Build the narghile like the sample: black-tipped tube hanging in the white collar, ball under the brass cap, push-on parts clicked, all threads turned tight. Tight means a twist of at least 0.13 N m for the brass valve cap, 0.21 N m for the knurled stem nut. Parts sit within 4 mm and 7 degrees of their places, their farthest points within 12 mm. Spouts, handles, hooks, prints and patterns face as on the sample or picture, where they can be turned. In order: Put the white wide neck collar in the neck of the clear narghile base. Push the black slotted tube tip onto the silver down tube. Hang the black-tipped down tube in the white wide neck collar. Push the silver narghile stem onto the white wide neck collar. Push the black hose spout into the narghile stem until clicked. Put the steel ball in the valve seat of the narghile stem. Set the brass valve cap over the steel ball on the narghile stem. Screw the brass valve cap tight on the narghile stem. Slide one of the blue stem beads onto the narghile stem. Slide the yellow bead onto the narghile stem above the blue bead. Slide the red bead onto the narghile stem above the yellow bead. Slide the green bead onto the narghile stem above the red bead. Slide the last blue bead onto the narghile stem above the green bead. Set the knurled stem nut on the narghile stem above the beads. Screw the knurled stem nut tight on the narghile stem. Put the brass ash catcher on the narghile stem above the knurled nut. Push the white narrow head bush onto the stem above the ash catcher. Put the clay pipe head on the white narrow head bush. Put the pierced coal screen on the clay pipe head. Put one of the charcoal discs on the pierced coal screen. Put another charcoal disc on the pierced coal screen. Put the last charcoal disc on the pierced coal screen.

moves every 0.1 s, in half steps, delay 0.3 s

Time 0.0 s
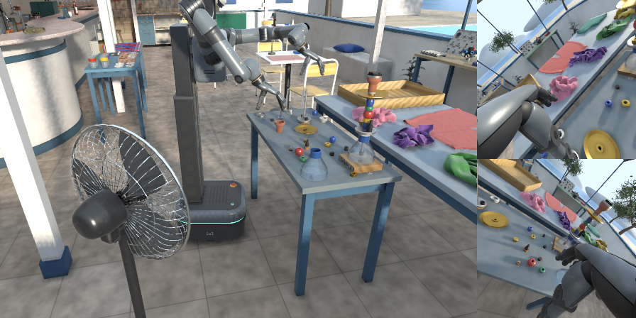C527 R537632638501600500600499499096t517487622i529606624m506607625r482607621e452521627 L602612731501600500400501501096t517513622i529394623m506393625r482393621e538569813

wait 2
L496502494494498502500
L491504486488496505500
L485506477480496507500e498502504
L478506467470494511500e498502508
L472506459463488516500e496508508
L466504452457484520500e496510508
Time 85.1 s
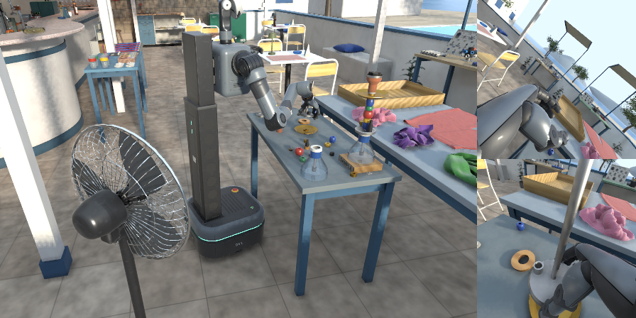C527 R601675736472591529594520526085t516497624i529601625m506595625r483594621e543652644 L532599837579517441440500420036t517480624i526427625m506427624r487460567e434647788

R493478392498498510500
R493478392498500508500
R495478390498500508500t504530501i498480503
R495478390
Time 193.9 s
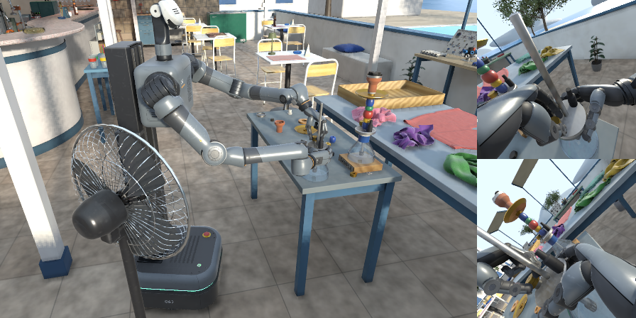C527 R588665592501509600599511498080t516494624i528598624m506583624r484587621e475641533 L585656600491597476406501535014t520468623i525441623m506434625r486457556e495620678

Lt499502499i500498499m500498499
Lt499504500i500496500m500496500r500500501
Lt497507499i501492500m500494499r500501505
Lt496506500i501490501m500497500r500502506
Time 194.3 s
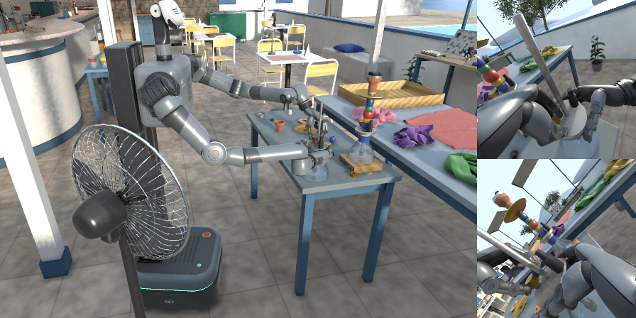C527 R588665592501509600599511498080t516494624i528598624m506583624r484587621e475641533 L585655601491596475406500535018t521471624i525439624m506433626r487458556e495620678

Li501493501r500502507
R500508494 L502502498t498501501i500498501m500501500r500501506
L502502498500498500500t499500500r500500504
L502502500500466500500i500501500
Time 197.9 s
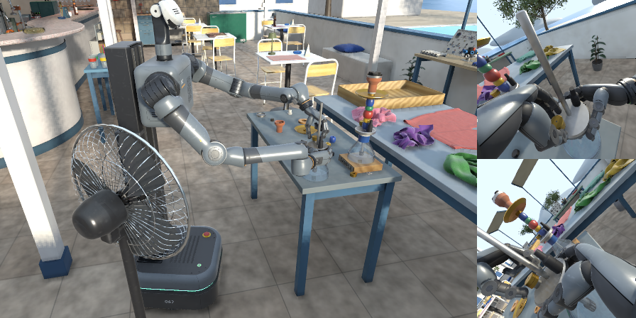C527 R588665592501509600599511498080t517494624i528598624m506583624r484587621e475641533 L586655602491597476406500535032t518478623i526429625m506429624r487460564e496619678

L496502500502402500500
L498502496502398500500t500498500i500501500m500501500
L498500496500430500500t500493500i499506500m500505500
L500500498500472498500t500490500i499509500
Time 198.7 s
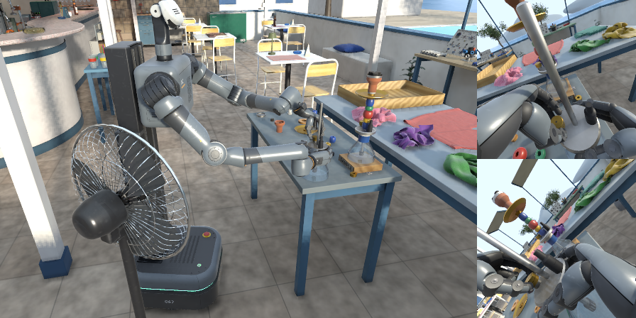C527 R587665592501509600599511498080t517494624i528598624m506583624r484587621e475641533 L586655602511596476409500459024t517474624i525434625m506433625r487460566e495626668

L502500500498566502500t502472491i499512496m500509496r500500497e498478544
L502500500498572500500t503467488i499514495m500511494
Rt500522503 L504498502500572498500t502467486i499516494m500514493r500500497
L504498502500568500500t501466485i499517494m500515493r500500497
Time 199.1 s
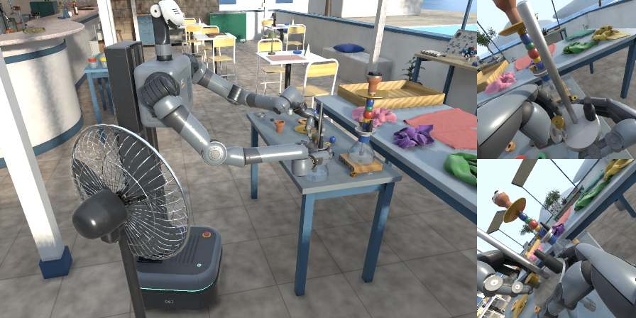C527 R588665592501509600599511498080t517494624i528598624m506583624r484587621e475641533 L586655602506597475403500475022t517474624i525436625m506437625r487460566e494625672

L504496502498544500500t499465484i499517493m500516493r500500497
L504496500498518500500t498466485m500515494r500500497
L504496504t498469486i499514494m500515493r500500497
Lt498471488i499511496m500514494
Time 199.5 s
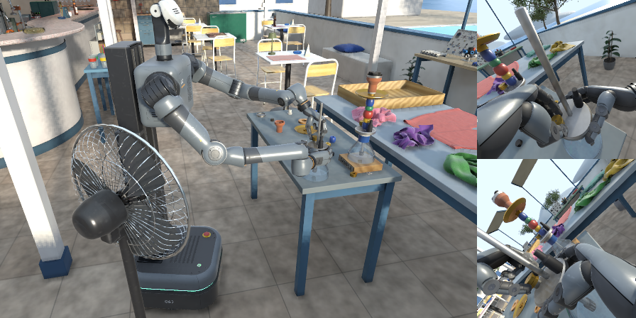C527 R587665592501509600599511498080t516494624i528598624m506583624r484587621e475641533 L585656602493597476404500528016t522470623i525438624m506437623r487460563e495619678

Lt498476491i499509497m500512495
Lt499489497i500504499m500505498
Lt501500500i500500499m500501500r500500501
Lt500501500i500499500m500499500
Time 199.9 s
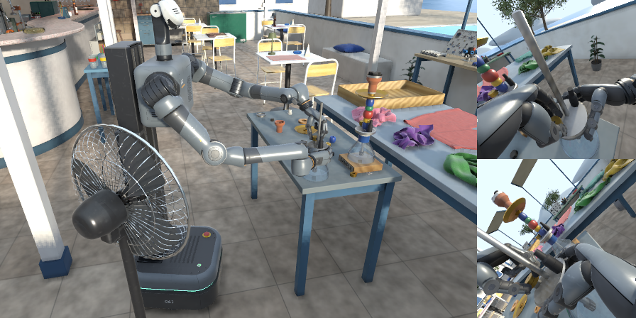C527 R588665592501509600599511498080t516494624i528598624m506583624r484587621e475641533 L585656601491596476406500535015t520469623i525440623m506436624r487460559e496619678

Lt500501500i500499500m500499500
L502498504t499501500i500499500m500498500
Lt499504500i500497500m500496500r500500501
Lt497506500i501493500m500495500r500500504
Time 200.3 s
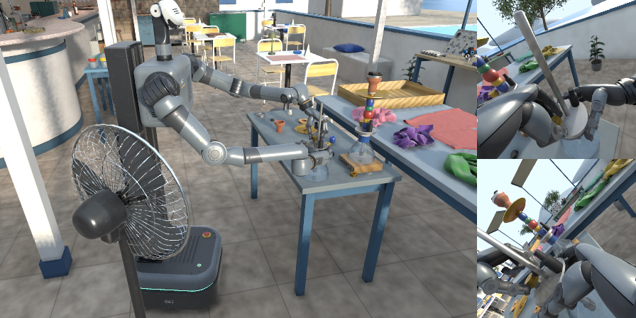C527 R588665592501509600599511498080t516494624i528598624m506583624r484587621e475641533 L586656602491596475406500535019t521472624i525438624m506434624r487460559e496618678

Lt496506499i501492500m500497500r500500505
Lt497503500r500500505
Lt498500500i500498501
Lr500500502
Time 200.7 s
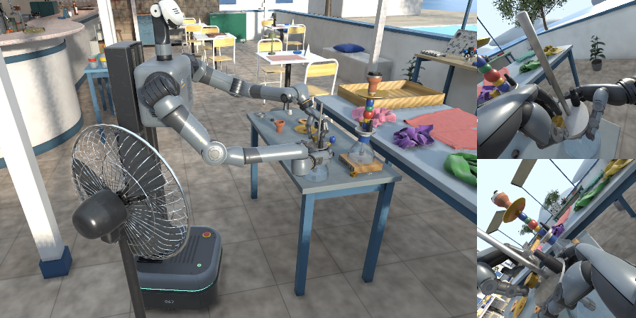C527 R588665592501509600599511498080t516494624i528598624m506583624r484587621e475641533 L586655602491597476406500535027t520475624i525434624m506431624r487460561e496618678

R500506496
L500500498500484500500
L500502498502446500500
L498504498502414502500
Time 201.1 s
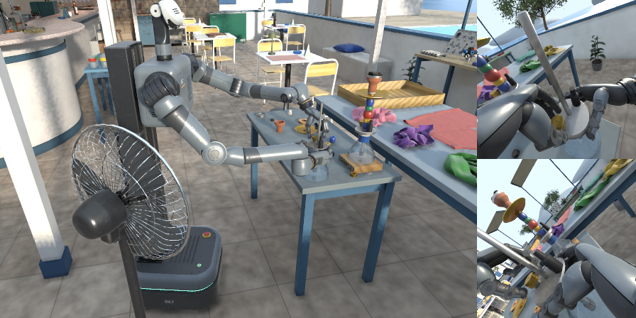C527 R588665592501509600599512498080t516494624i528598624m506583624r484587621e475641533 L586655602491597476406500535033t517478624i526428625m506429624r487460565e496618678

L496502498500402500500
L498500500500410498500t500496500i500505500m500504500
L500502500500448500500t500495500i499506500m500505500
Lt500495500i499506500
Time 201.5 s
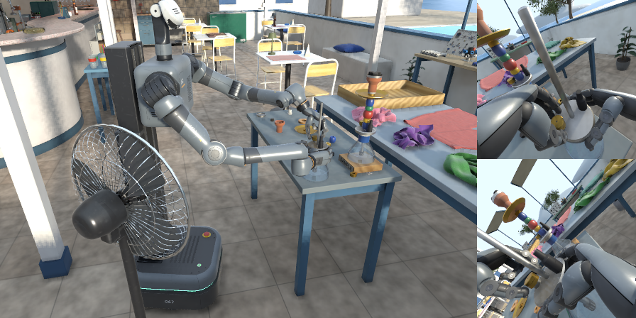C527 R588665592501509600599512498080t517494624i528598624m506583624r484587621e475641533 L586655602499597474400499500032t517478624i526429625m506429624r487460566e494623676

L500502502502498500500t500496500i499506500m500505500
L500500502502508500500t500501500m500505500
L502502500500532500500t500498499i500503499m500501499e499488528
L502502500500556500500t502481494i499510496m500507496r500499499
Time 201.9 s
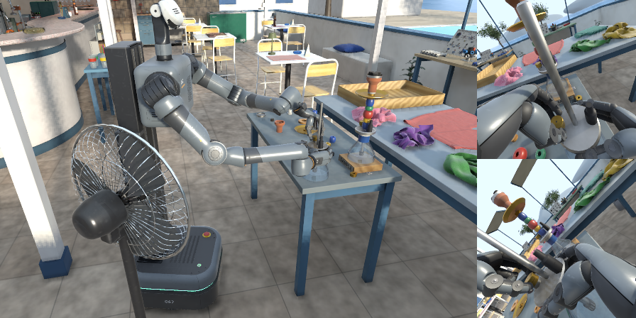C527 R588665592501509600599512498080t517494624i528598624m506583624r484587621e475641533 L586655602510596476409500459024t517474624i525434625m506434624r487460566e495626668

L502500500500568500500t504465487i499517494m500513494r500500497
L502500500498572500500t505459481i498521492m500518492
L504498500498572500500t503460481i498521491r500500497
L504498498498560500500t500461481i498522491r500500497
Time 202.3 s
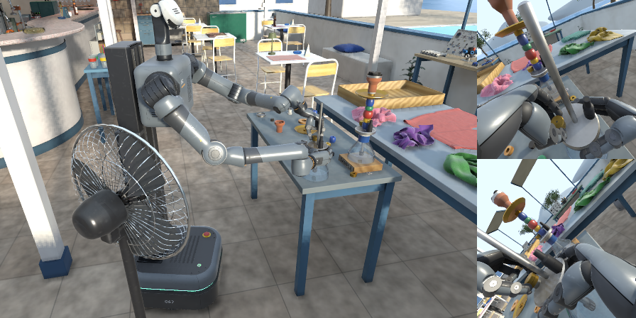C527 R588665592501509600599512498080t517494624i528598624m506583624r484587621e475641533 L586655602505597475402500481020t517473623i525437625m506436624r487460566e494624673

L502496496498534500500t499463483m500516493r500500497
Lt496466485i498521492m500513494r500500497
Lt495469487i499519493m500511495r500500497
Lt493472489i499517494m500509496
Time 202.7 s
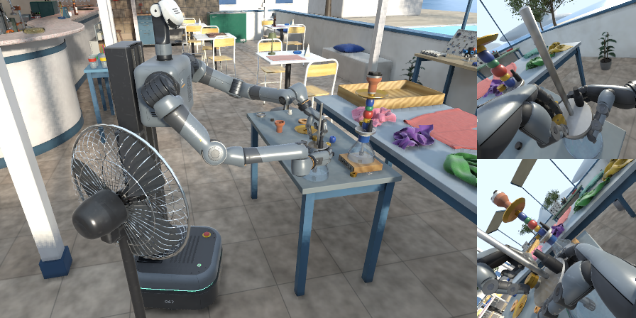C527 R588665592501509600599512498080t517494624i528598624m506583624r484587621e475641533 L586656603492597475405500530018t523471623i525436625m506438623r487460562e495619679

R500504500 Lt496482495i499511497m500506498
R500498500 Lt499496499i500503499m500502499r500500501
R500494502502498498500t500513503i499485502 L500498494t504501500i500500499m500500499
R502494502502498498500t500503501i500497501 Lt504501500i500499500m500499500
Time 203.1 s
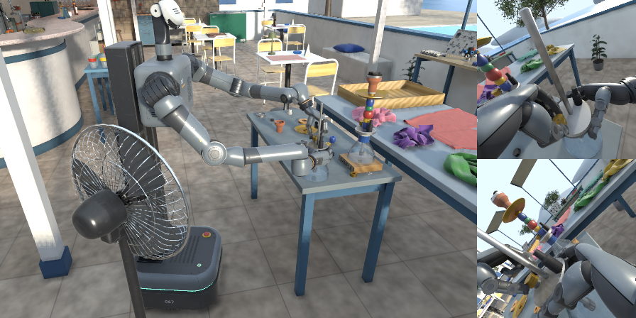C527 R588665592502509600599511497080t517494624i528598624m506583624r484587621e475641533 L586656603491597476406500534018t523471624i525435625m506438623r487460559e496618679

Rt501499500i500501500m500501500r500501500 L498498496500500500500t503501500i500498500m500497500r500500501
R500494502t501500500i500501500m500502500r500502500 Lt501501499i500497500m500497500
Rt501500500i500502500m500503500r500503500 Lt499506500i501494500m500492500r500500502
Rt501499500i500502500m500503500r500503500 Lt496506500i501494500m500490501r500500504
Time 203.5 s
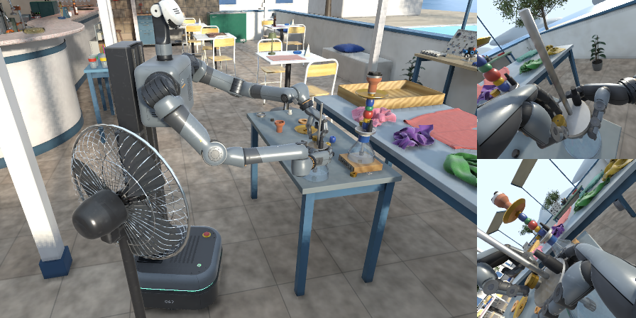C527 R588665592501509600599511498082t516493624i528599624m506583624r484587621e475641533 L586655602491596475406500535022t522474624i525434625m506437623r487460560e496618679

Rt501494498i500505500m500510500r499509500 Lt495504500m500492501r500500505
Rt501486493i501508497m500520500r498520499 Lm500498501r500500504
Rt501485493i501508497m500523498r498520498 Lt497500500r500500503
Rt500492496i501505498
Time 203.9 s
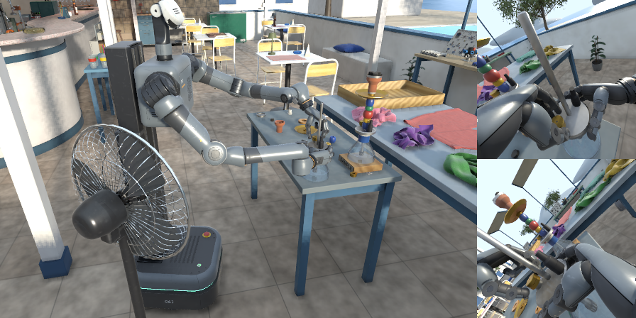C527 R588664592501509600599511498086t516491623i529602624m506586624r484589621e475641533 L586655602491597476406500535032t522478624i526429625m506430624r487460562e496618678

Rt500500499i500502499
Rt500505502
Rt500505503
Rt500503502
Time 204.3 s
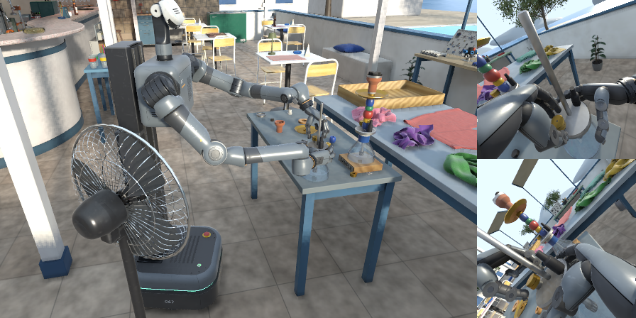C527 R588664592501509600599511498096t517477617i530610621m506609623r482610619e476641533 L586655602491597476406500535036t517479624i526427625m506427625r487460566e496618678

L498498500
hold
hold
R499498482 L502484506
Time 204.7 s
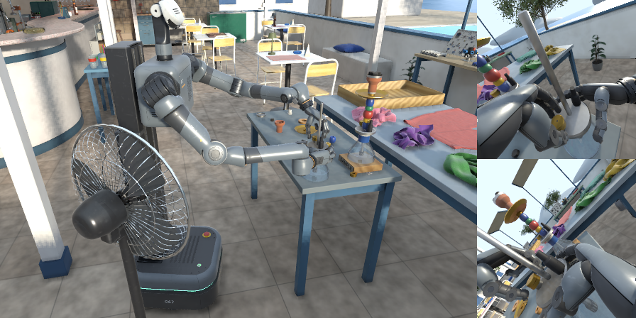C527 R588664592501509600599511498096t517482620i530610621m506611622r482611619e476641533 L586655602491597476406500535036t517479624i526427625m506427625r487460566e496618679

R500496462 L501466512
R499494436 L489450531
R496492416498498500500 L472448551500502500500
R482486409488494497500 L453460570e463484572
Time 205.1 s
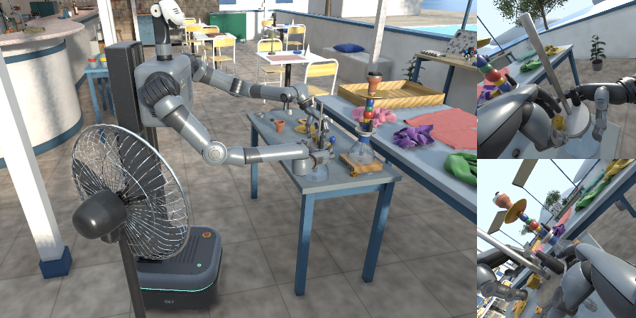C527 R588664591501509600599511498096t517483620i530610621m506611622r482611619e475641532 L586654603491597476406500534036t517479624i526427625m506427625r487460566e496618679

R466482411478492493500 L438478579500502500500
R448484418472490491500 L430492583500504502500
R433486427468488491500e444504422 L428498581
R425490433468486491500 L426504579
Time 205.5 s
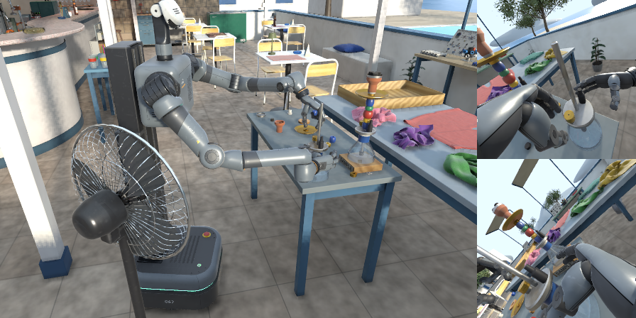C527 R586662574499512599600510500096t517483620i530610621m506611622r482611619e473641524 L581644613491597476406500535036t517479624i526427625m506427625r487460566e491614690

R421496438468486491500 L423512578500502500500
R417500442468486491500 L423518578500504500500
R415502444468488491500 L423520578
R415506446468488491500 L423524574500502502500
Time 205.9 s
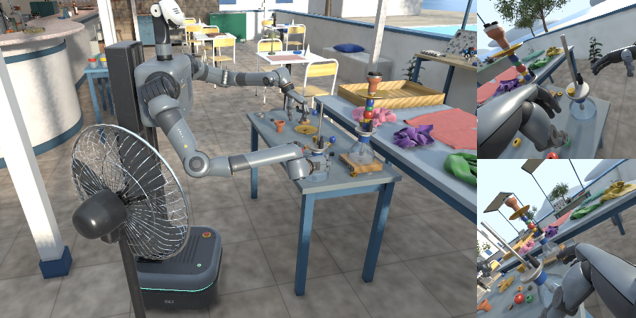C527 R572660557493536593600504506096t517483620i530610621m506611622r482611619e461642508 L565643631491597476407500536036t517479624i526427625m506427625r487460566e476612707

R414508450470486491500 L423530570
R414510450470486491500 L423538566500504502500
R414512452468486491500 L425542561e421430522
R412512452468486491500 L434542551502502502500e440446511
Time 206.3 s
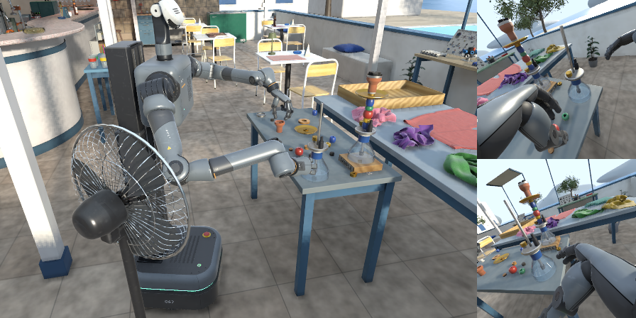C527 R554662544489559580599500514096t517483620i530610621m506611622r482611619e445640495 L549647648491597476407501538036t517479624i526427625m506427625r487460566e455604719

R412512452468486491500 L446540539502502502500
R414512452468488491500 L461532526
R416512452470488491500 L477524515
R426508457474488493500 L490512506
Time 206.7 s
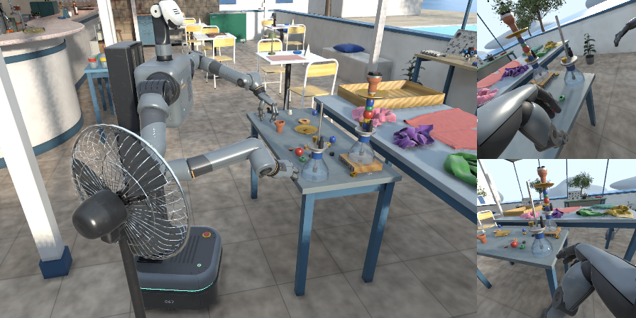C527 R537665535486575564597499523096t517483620i530610621m506611622r482611619e428635486 L534655660490597476408501539036t517479624i526427625m506427625r487460566e438591724

R438506463476490495500
R457504472482494497500
R473504483490496496500
R490502490
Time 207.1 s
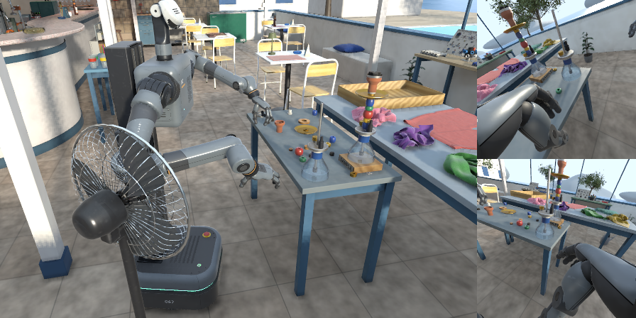C527 R516668523487590541595499532096t517483620i530610621m506611622r482611619e410627482 L527661665490597476408500540036t517479624i526427625m506427625r487460566e432590725

R498500496
L500500500
hold
hold
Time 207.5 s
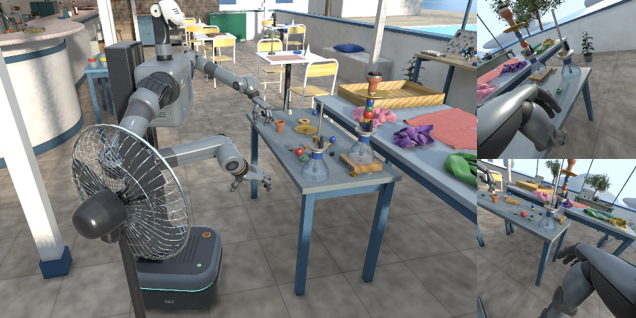C527 R509669518488594532593499536096t517483620i530610621m506611622r482611619e403624482 L527661665490597476408500540036t517479624i526427625m506427625r487460566e432590725

B500500497
B500500493
B500500492
hold
hold
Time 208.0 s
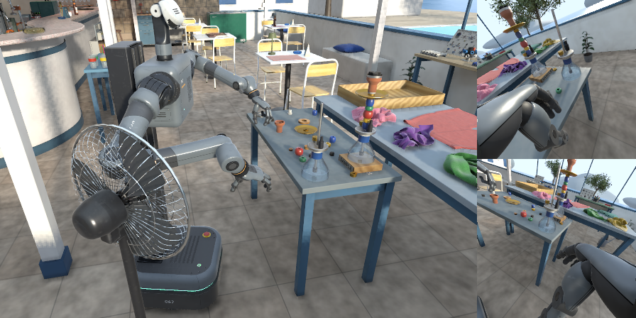C527 R509669518488594532593499536096t517483620i530610621m506611622r482611619e403624482 L527661665490597476408500540036t517479624i526427625m506427625r487460566e432590725

hold
hold
hold
hold
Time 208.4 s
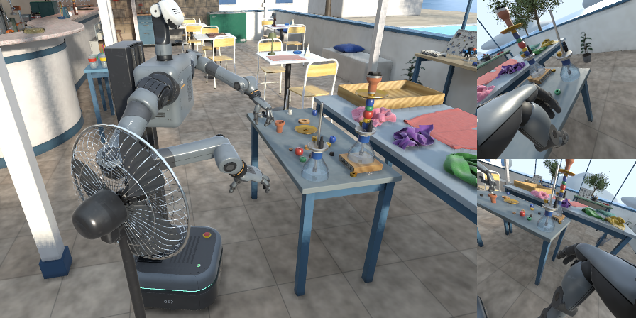C527 R508669516489594533594500534096t517483620i530610621m506611622r482611619e402624482 L528661663489597477409500541036t517479624i526427625m506427625r487460566e434590724

hold
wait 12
B500500503
B499500509
B498500518
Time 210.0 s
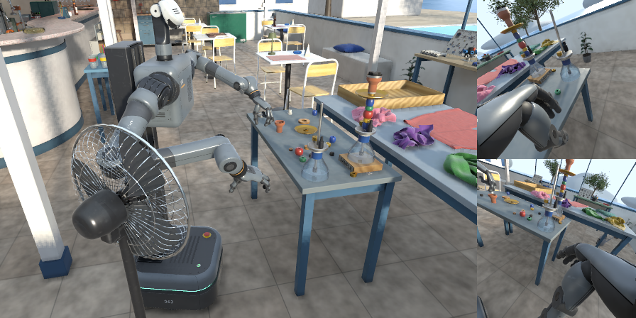C527 R508669516489594533594500534096t517483620i530610621m506611622r482611619e402624482 L528661663489597477409500541036t517479624i526427625m506427625r487460566e434590724

B498500527
L498500502 B498500534
R502500502 B497500539
B496500545
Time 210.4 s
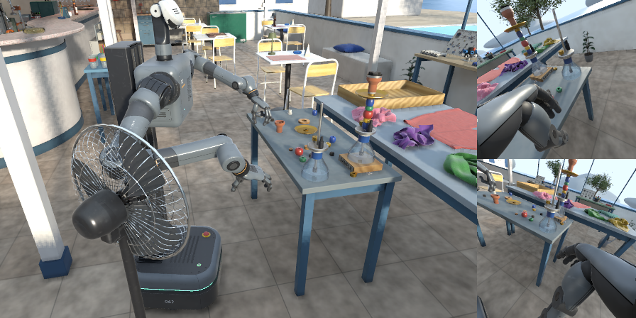C527 R510669520488594532593499537096t517483620i530610621m506611622r482611619e404624482 L525661667490597476408500538036t517479624i526427625m506427625r487460566e431590725

B495500551
B495500557
L498500502 B495500562
R500500502 B494500567
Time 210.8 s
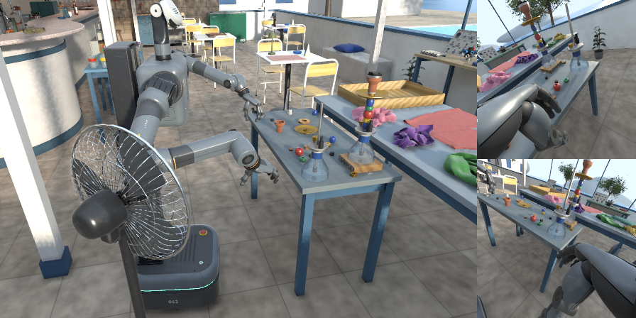C527 R518669533484594530587500549096t517483620i530610621m506611622r482611619e417624482 L514661681493597475404500526036t517479624i526427625m506427625r487460566e414590726

B494500571
B494500575
B493499578
L498500500 B493499581
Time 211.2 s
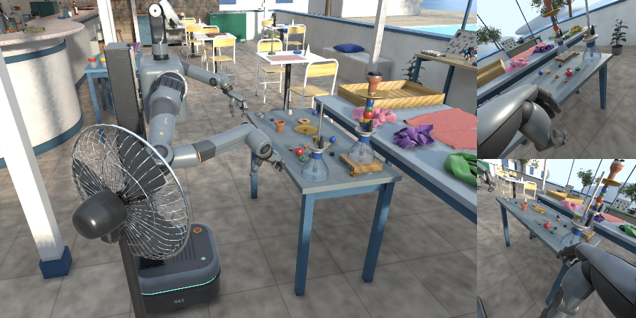C527 R526669555478594527576500565096t517483620i530610621m506611622r482611619e436624484 L494661699498597474400500507036t517479624i526427625m506427625r487460566e388590724

B493499583
B493499584
B492499584
B493499583
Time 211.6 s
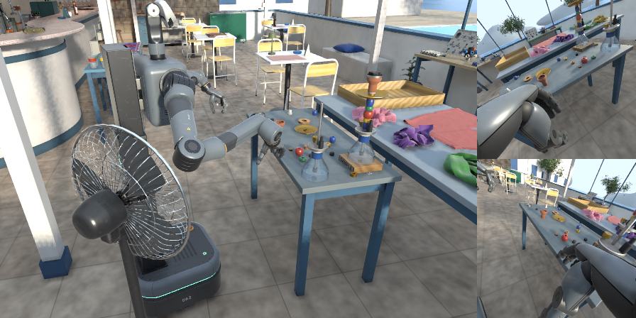C527 R530669583472594521559500581096t517483620i530610621m506611622r482611619e459624493 L464661716504597475401500483036t517479624i526427625m506427625r487460566e356590715

B493499582
B493499581
B493499579
B494499575
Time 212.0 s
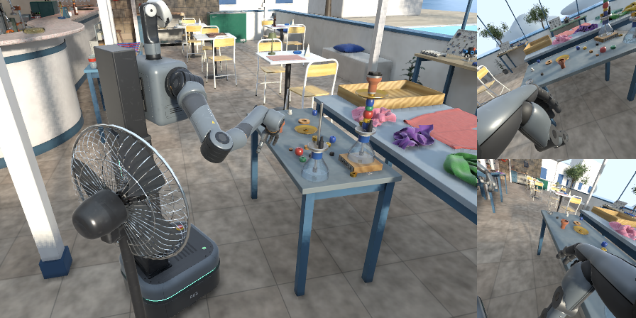C527 R527669613468594513537500593096t517483620i530610621m506611622r482611619e480624508 L429661725510597476409500459036t517479624i526427625m506427625r487460566e325590697

B494499571
B494499567
B495499563
B495500558
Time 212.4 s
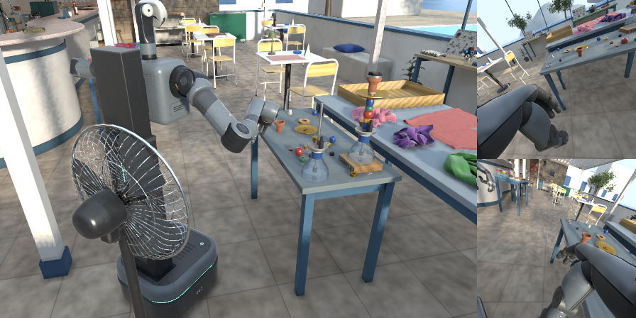C527 R517669640466594505514500599096t517483620i530610621m506611622r482611619e497624527 L396661725516597480421500439036t517479624i526427625m506427625r487460566e301590673

L502500500 B496500552
B496500546
B497500540
R502500498 B497500533
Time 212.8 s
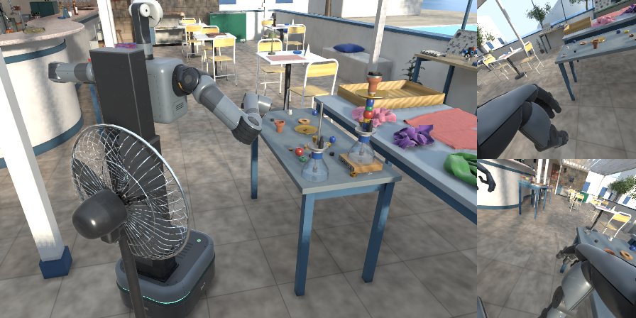C527 R505669659466594499495500600096t517483620i530610621m506611622r482611619e506624545 L370661720519597483434500425036t517479624i526427625m506427625r487460566e286590650

B498500526
L502500502 B498500519
B499500512
hold
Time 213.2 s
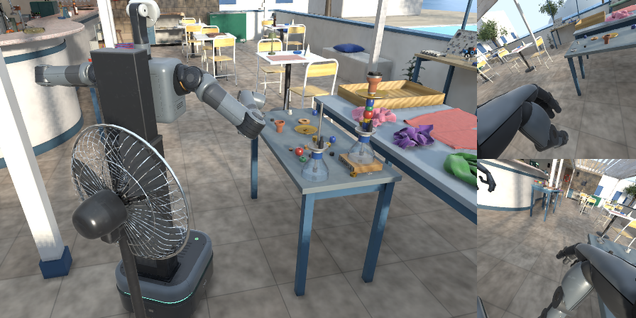C527 R496669669466594495483500599096t517483620i530610621m506611622r482611619e511624557 L355661714521597485443500418036t517479624i526427625m506427625r487460566e279590634

B505500500
B512500499
B520500500
R502502504 B528500501
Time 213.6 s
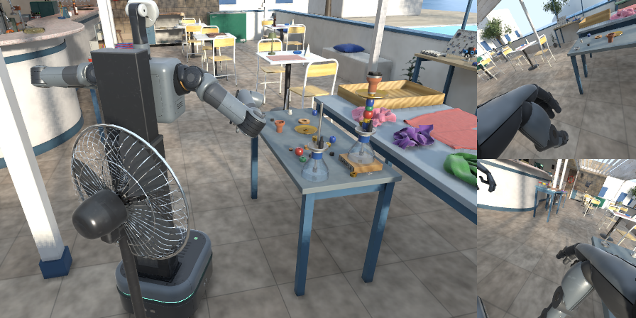C527 R493669671466594494480500598096t517483620i530610621m506611622r482611619e512624561 L351661713522597486446500416036t517479624i526427625m506427625r487460566e277590629

B537500501
B544500502
B550500502
B555500501
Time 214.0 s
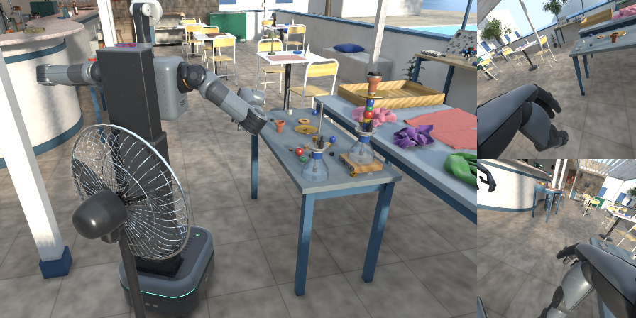C527 R496669680466594494481499598096t517483620i530610621m506611622r482611619e514624568 L354661722521597486445500416036t517479624i526427625m506427625r487460566e279590637

B560500501
B564500501
B567500501
B569500500
